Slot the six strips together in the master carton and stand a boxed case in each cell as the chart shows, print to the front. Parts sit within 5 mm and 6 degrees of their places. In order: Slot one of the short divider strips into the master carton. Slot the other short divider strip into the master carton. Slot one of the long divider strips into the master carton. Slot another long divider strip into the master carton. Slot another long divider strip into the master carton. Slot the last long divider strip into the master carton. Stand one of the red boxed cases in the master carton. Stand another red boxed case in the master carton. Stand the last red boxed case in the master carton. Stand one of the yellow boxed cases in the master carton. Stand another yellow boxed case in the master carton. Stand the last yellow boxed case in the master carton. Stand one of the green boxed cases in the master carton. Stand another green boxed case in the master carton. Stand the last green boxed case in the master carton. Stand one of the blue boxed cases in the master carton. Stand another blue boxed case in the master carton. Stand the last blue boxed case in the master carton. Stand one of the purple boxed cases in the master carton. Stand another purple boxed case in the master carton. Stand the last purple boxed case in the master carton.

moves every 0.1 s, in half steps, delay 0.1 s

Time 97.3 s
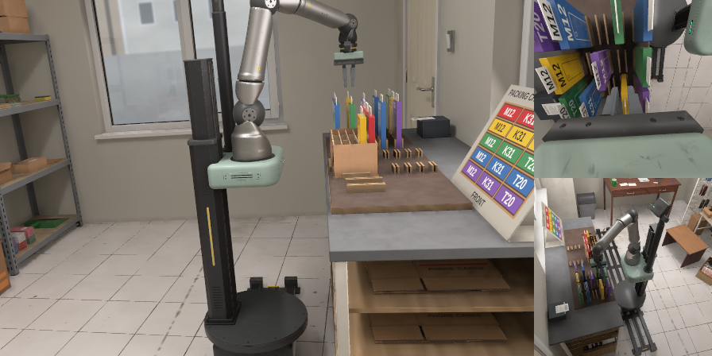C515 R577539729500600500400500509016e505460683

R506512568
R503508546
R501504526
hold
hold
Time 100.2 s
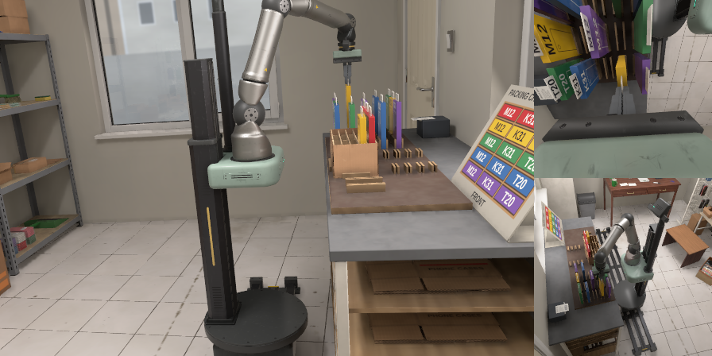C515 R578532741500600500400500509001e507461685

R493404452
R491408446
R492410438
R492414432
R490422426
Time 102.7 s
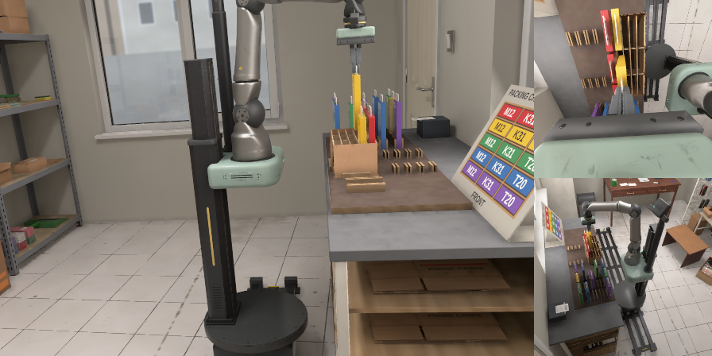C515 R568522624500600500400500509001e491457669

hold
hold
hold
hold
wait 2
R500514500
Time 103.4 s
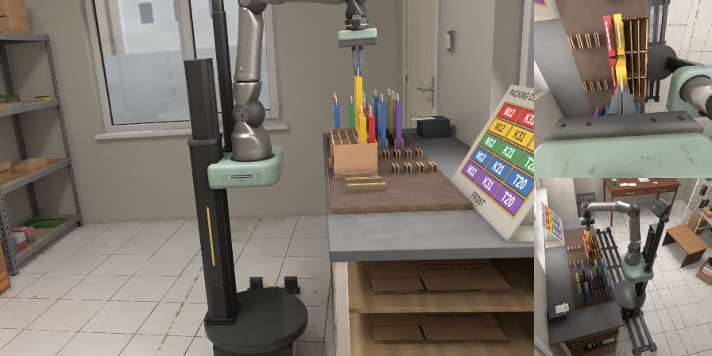C515 R569522623500600500400500509001e491457669

R502528500
R502536498
R500544500
R500562500
R500578500
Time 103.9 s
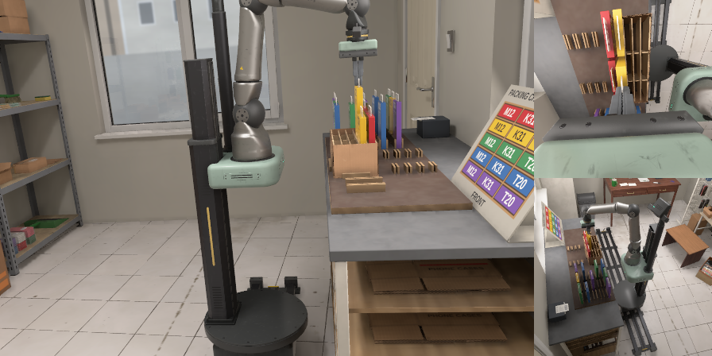C515 R569534623500600500400500509001e493458668

R500574500
R500558500
R500540500
R500526500
R498512500
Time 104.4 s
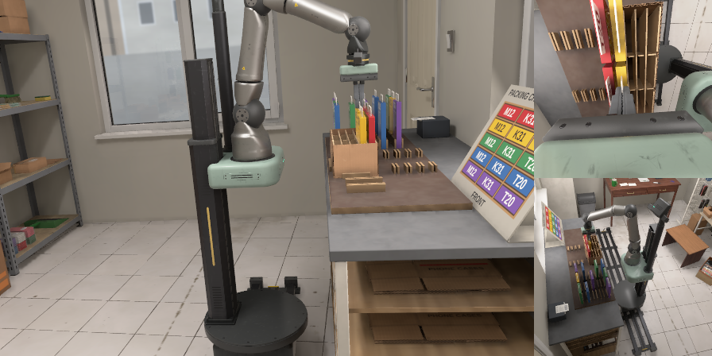C515 R569549623500600500400500509001e496458667

hold
hold
R500502500500500500515
hold
hold
hold
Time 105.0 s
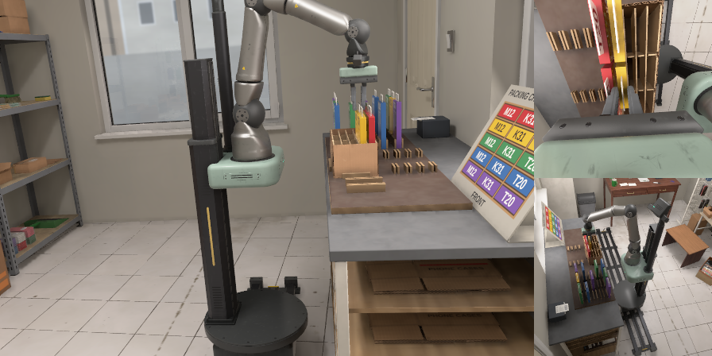C515 R569550623500600500400500509016e496458667

R500486500
R500464500
R502448502
R504446506
R513452524
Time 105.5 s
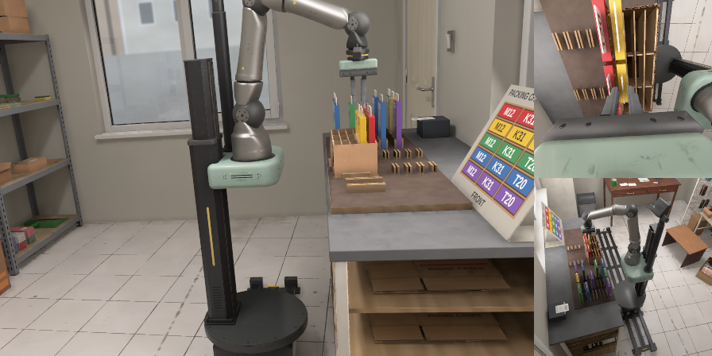C515 R569541624500600500400500509016e494458668

R529462553
R540474575
R546488585
R548498591
R550504593
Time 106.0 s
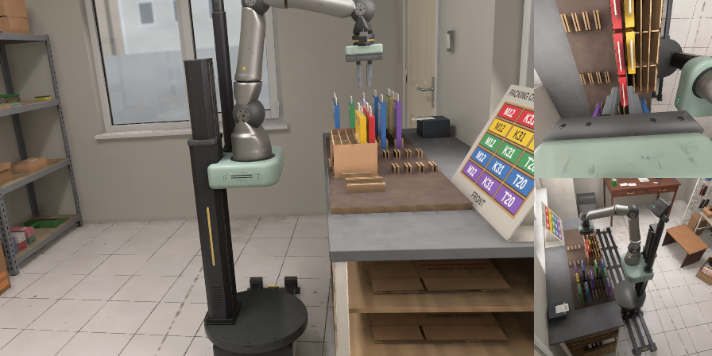C515 R579533641500600500400500509016e495458670

R548506591
R548508589
R548510591
R550510591
R550510589
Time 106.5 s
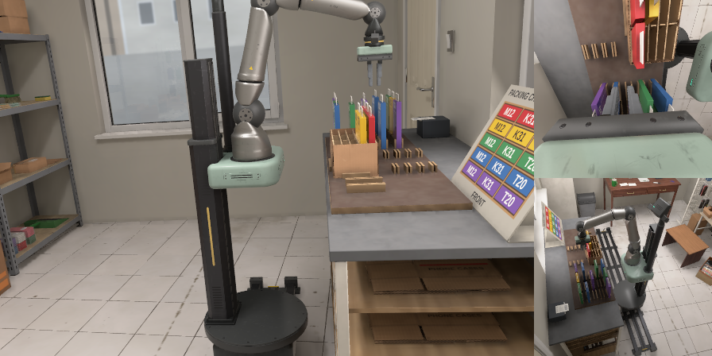C515 R592535667500600500400500509016e505460673

R548510589
R548510589
R548510591e554520511
R548510589
R548512589
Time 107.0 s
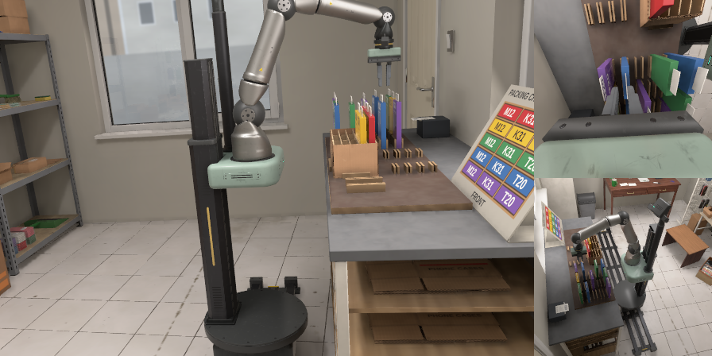C515 R606538692500600500400500509016e520465677

R546512587
R540512575
R531510555
R521508539
R511504520
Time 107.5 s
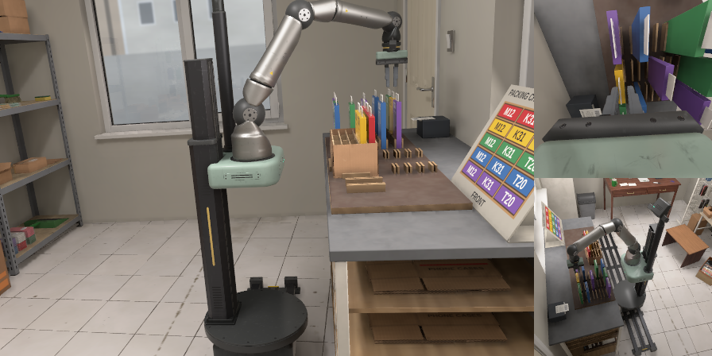C515 R616541712500600500400500509016e532473684

R504502506
hold
R500500500
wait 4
R500522500
R500542500
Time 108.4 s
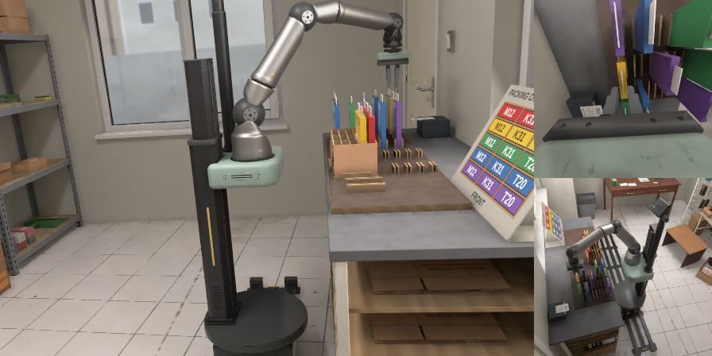C515 R617542714500600500400500509016e533473684

R500542500
R500530500
R500518500
hold
hold
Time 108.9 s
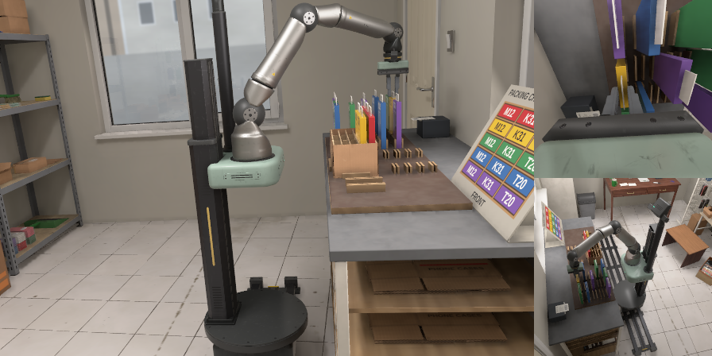C515 R617551714500600500400500509016e534474685

R500498500500500500484
hold
hold
hold
hold
hold
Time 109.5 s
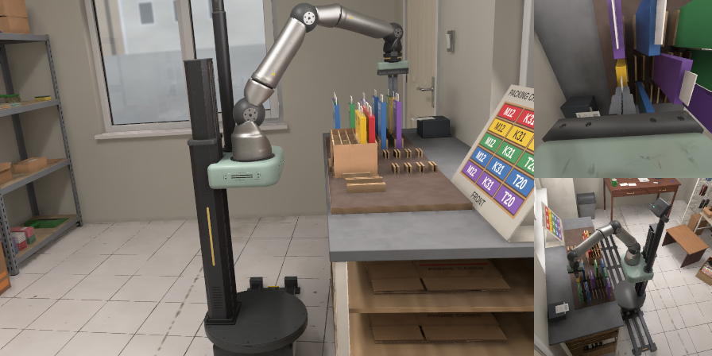C515 R617550714500600500400500509001e534474685

R500474500
R500444500
R496418500
R492404502
R486396504
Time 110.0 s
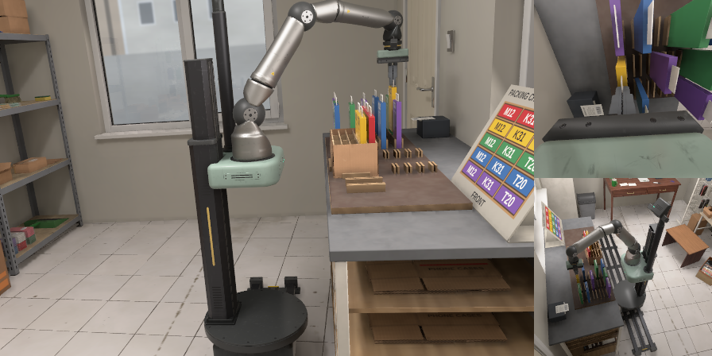C515 R617534714500600500400500509001e531472685

R480396501
R476396499
R474396493
R477404475
R475414453
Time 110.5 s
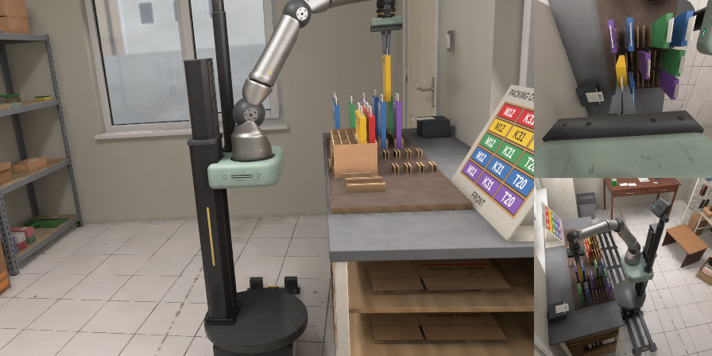C515 R611508713500600500400500509001e528470685

R462436433
R448462423
R434482420
R428496422
R424506424
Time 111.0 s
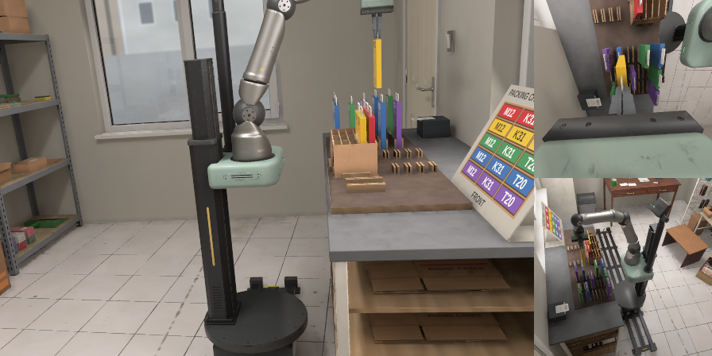C515 R595495691500600500400500509001e509461677

R424512424
R426516424
R430520424
R438530424
R446544423
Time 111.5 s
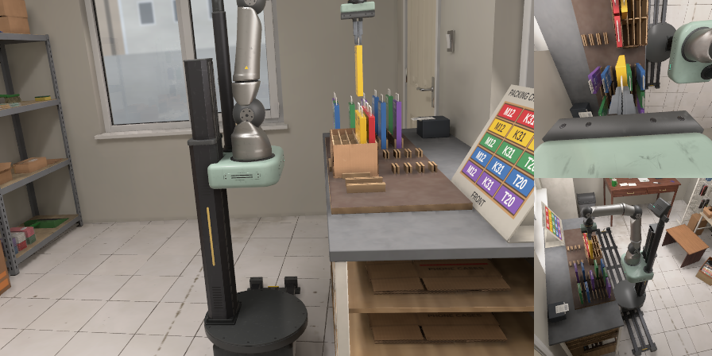C515 R575501670500600500400500509001e486457675

R464558421
R484568424
R498568432
R504558442
R505542460
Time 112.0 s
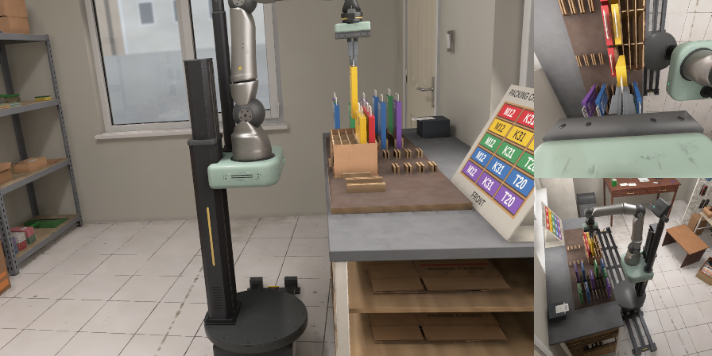C515 R570517652500600500400500509001e482457674

R505526476
R502512488
hold
hold
hold
hold
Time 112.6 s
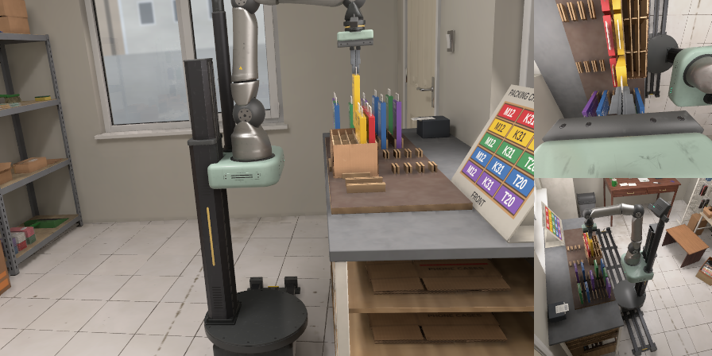C515 R571522647500600500400500509001e485457673

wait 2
R500514500
R500528500
R500538500
R500544500
R500562500
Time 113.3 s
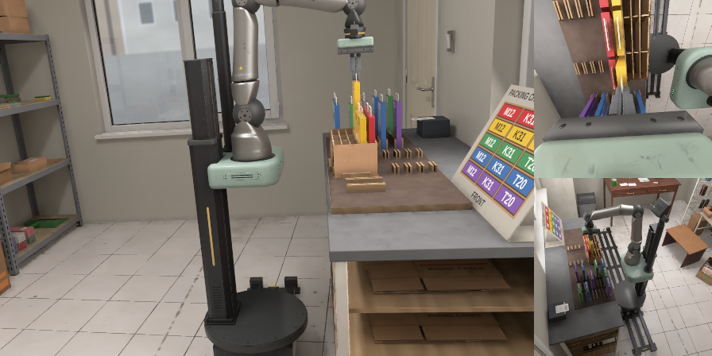C515 R571530647500600500400500509001e486457673

R500576500
R500572498
R500558500
R500540500
R500526500
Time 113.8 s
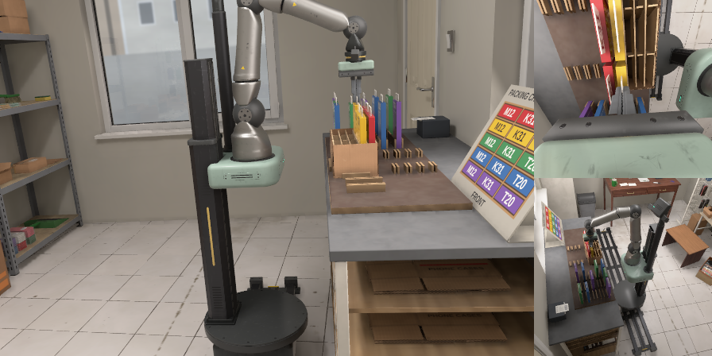C515 R571548647500600500400500509001e490457672

R500514500
hold
hold
R500500500500500500515
hold
hold
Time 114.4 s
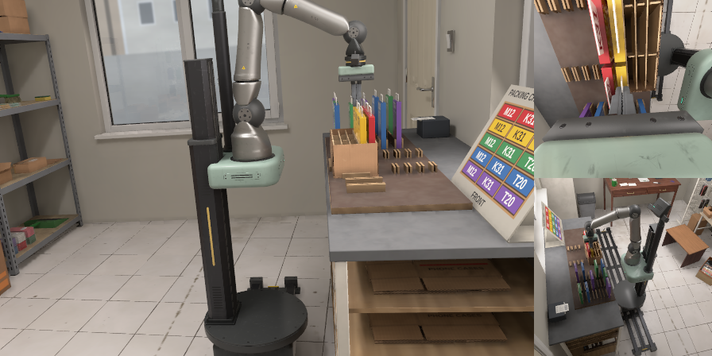C515 R571549647500600500400500509009e491457672

hold
R500488500
R500464500
R502448504
R504446508
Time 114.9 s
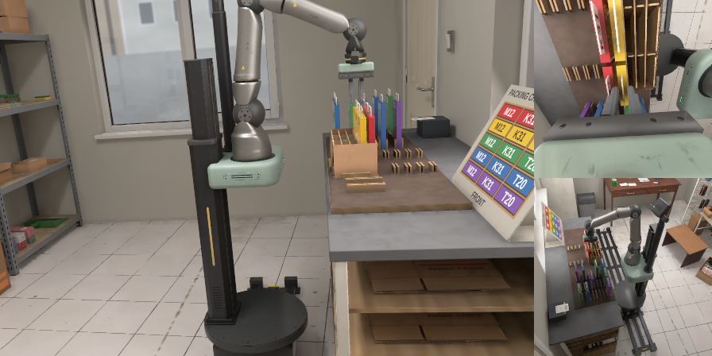C515 R571544647500600500400500509016e488457672

R513452526
R529462553
R540476575
R546488587
R548498591
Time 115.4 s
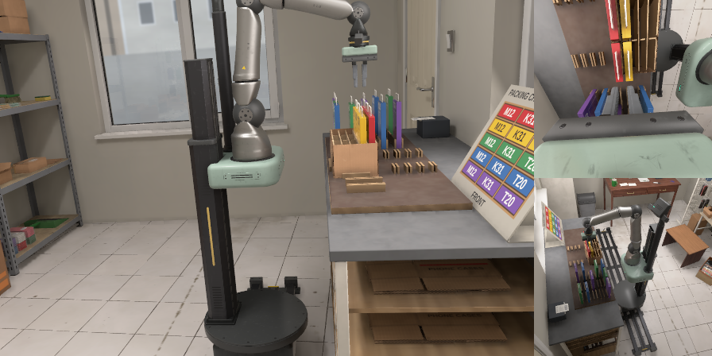C515 R578534660500600500400500509016e491457674

R550504593
R550506591
R548508591
R548510591
R548510591
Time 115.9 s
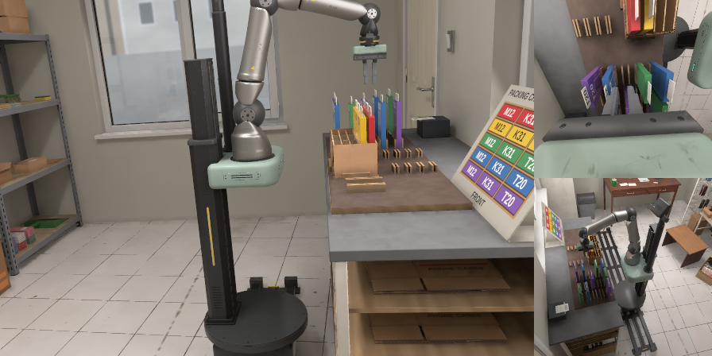C515 R592535686499600500400499509016e505460677

R550510591
R550510591
R548510591e561526522
R548510591e561530524
R548510589
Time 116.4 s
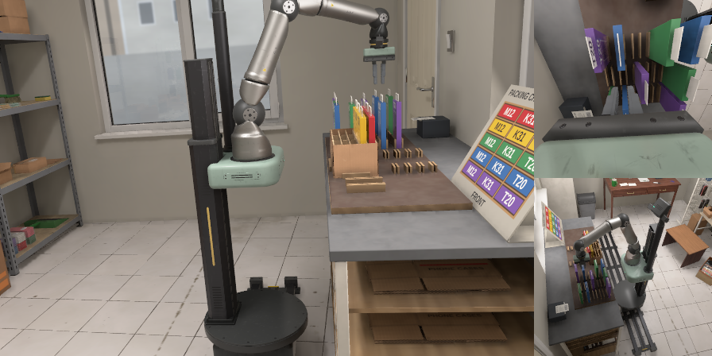C515 R605537712499600500400499509016e523467683

R548512591
R546512585
R540514575
R530512559
R521508539
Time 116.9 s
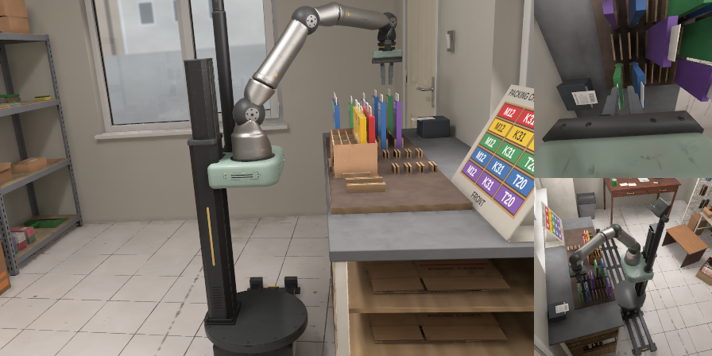C515 R617541735499600500400499509016e538479695

R511504520
hold
hold
hold
R500500500
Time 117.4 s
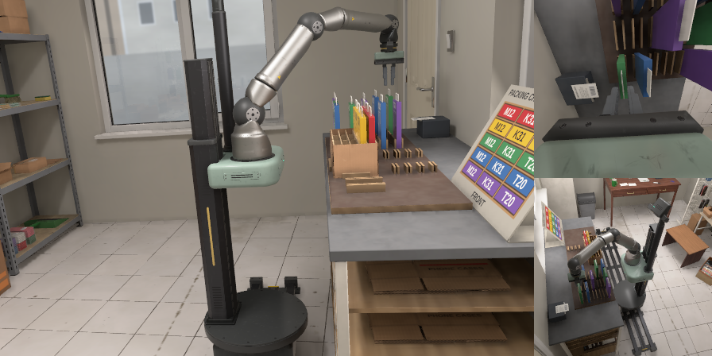C515 R620542739500600500400500509016e540481696

hold
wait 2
R500522500
R500542500
R500542500
R500532498
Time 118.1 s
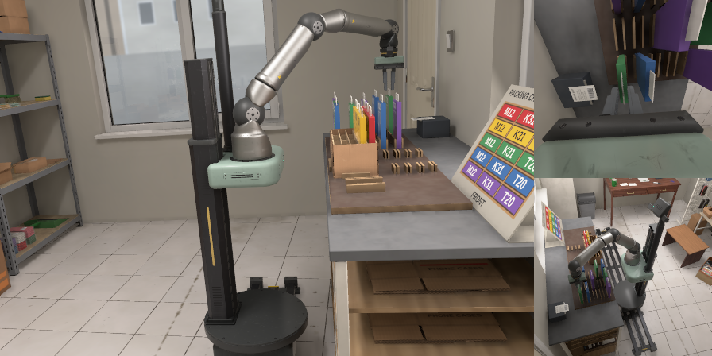C515 R620548739500600500400500509016e540481696

R500518498
hold
hold
R500500500500500500484
hold
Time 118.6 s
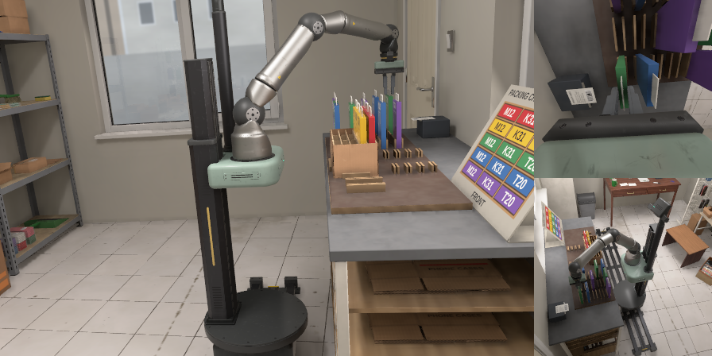C515 R620551739500600500400500509004e540481696

hold
hold
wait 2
R500474500
R500444500
R498424498
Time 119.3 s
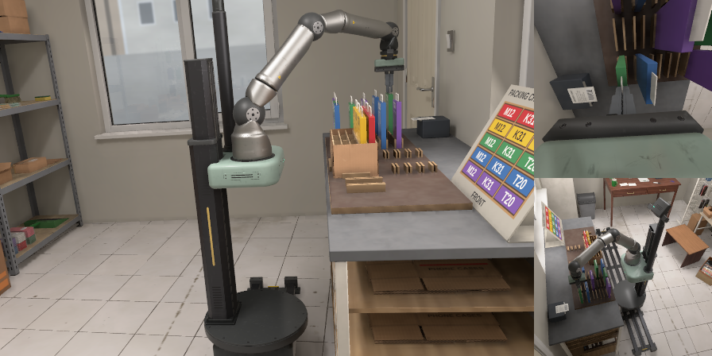C515 R620545739500600500400500509001e540481696

R498416492
R495410478
R489408462
R483412448
R482416439
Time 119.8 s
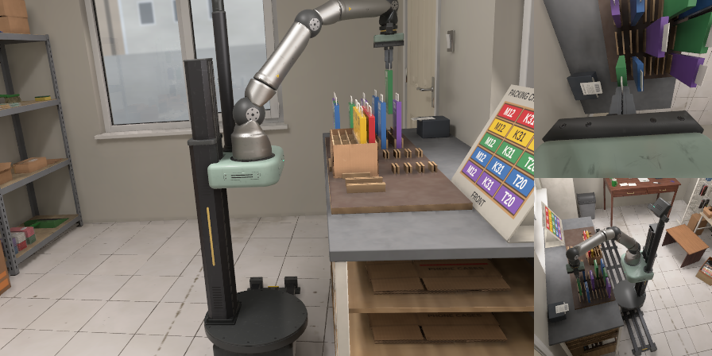C515 R618522732500600500400500509001e538479695

R480416433
R480420429
R478426425
R474432421
R464442415
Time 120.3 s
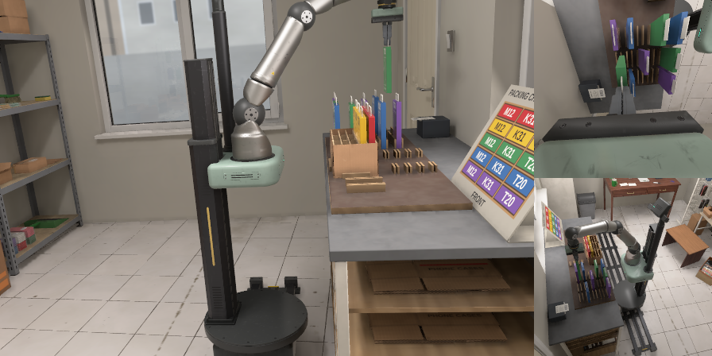C515 R611499710500600500400500509001e530471685

R456456413
R446468413
R440480414
R434488414
R432492414
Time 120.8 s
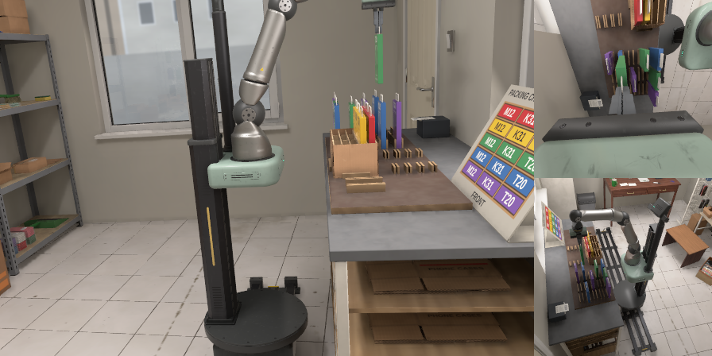C515 R596491686500600500400500509001e511462676

R432496416
R430498416
R430498416
R432500416
R434504414
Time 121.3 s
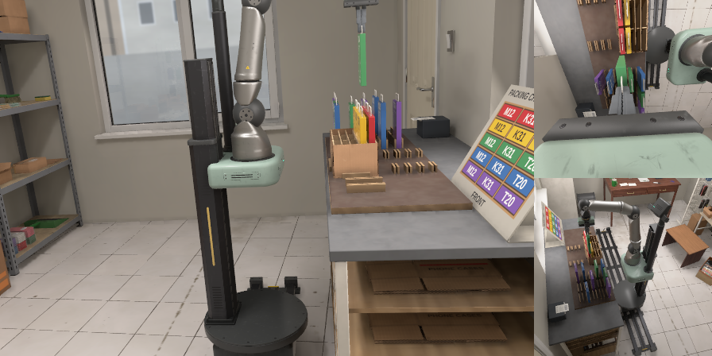C515 R576490662500600500400500509001e490457674

R438510412
R446520411
R454532409
R464544409
R474552409
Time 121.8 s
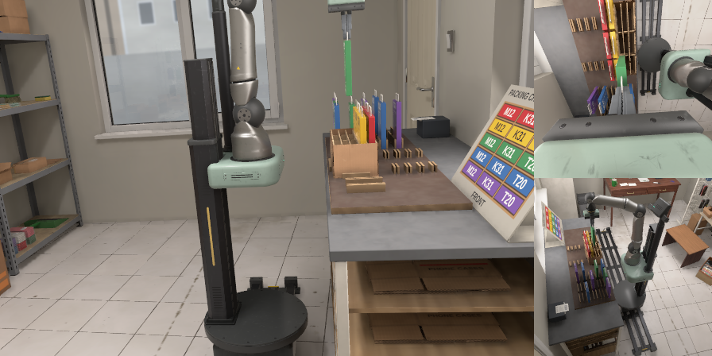C515 R562498637500600500400500509001e481456673

R482556410
R486558410
R490558412
R496558412
R502554420
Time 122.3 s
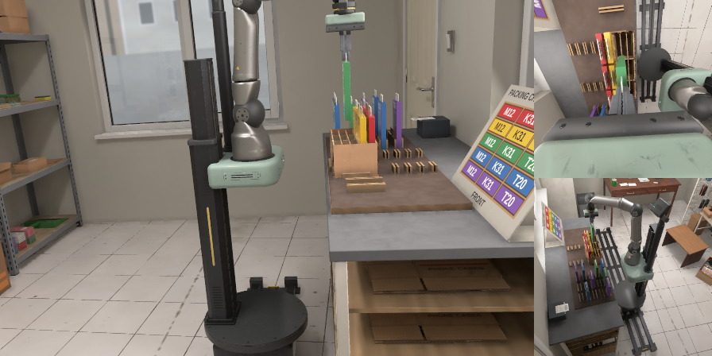C515 R559512615500600500400500509001e486457670

R506548430
R507534450
R507520468
R504508486
hold
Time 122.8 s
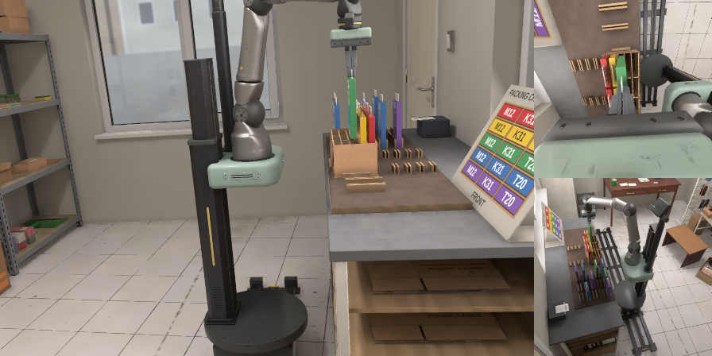C515 R560522600500600500400500509001e496459663

hold
hold
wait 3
R502514500
R504528500
R504536500
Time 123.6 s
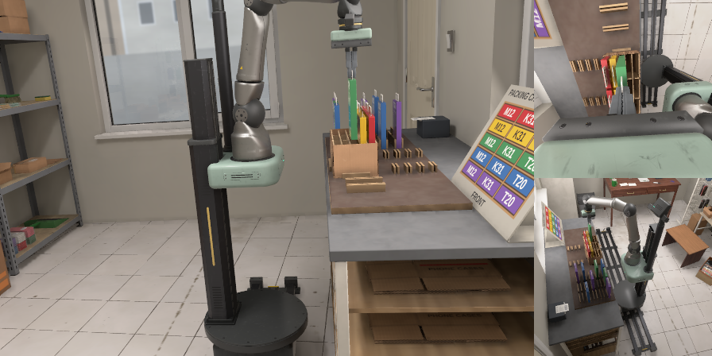C515 R560525600500600500400500509001e497459663

R500544500
R500562500
R500576500
R500572500
R498558500
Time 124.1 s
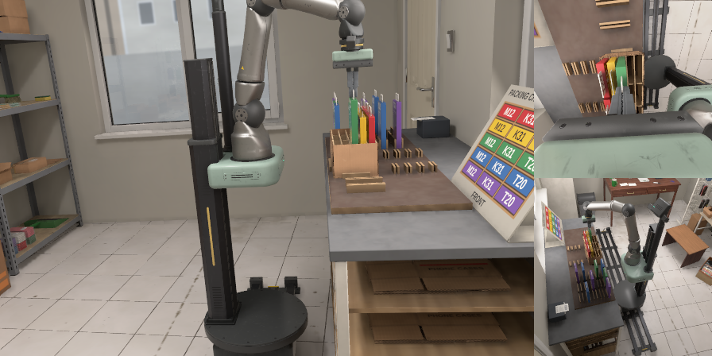C515 R561541600500600500400500509001e499459662

R500542500
R500526500
R500512500
hold
hold
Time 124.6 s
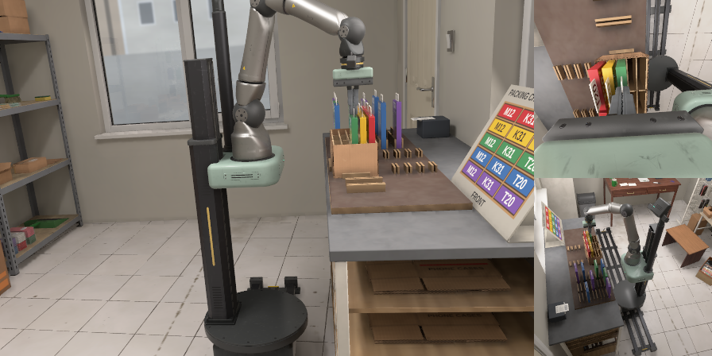C515 R561549600500600500400500509001e501460661

R500500500500500500515
hold
hold
hold
R500496500
R500476500
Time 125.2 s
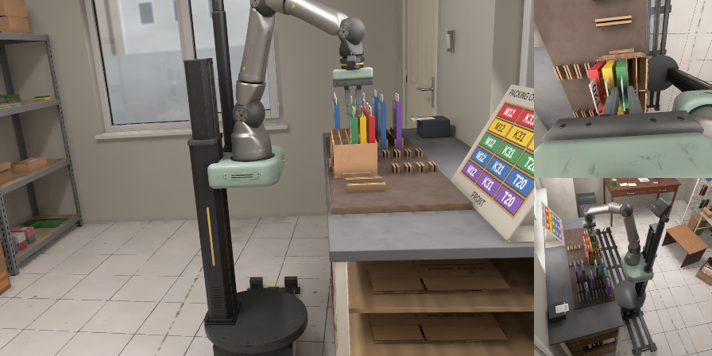C515 R561549600500600500400500509016e501460661

R500454502
R500446506
R502448516
R507456546
R512466576
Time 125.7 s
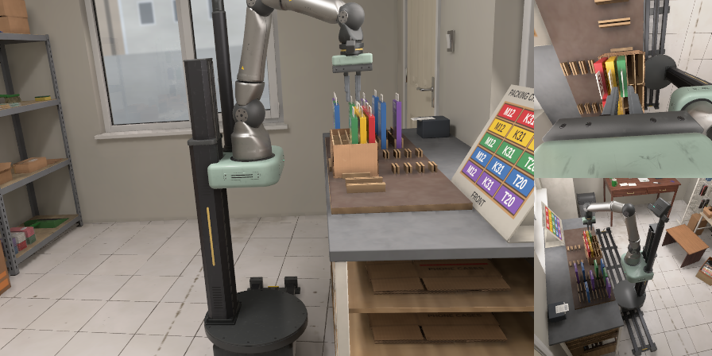C515 R561537603500600500400500509016e496458665

R513482596
R515496602
R515502602
R515506602
R515508604
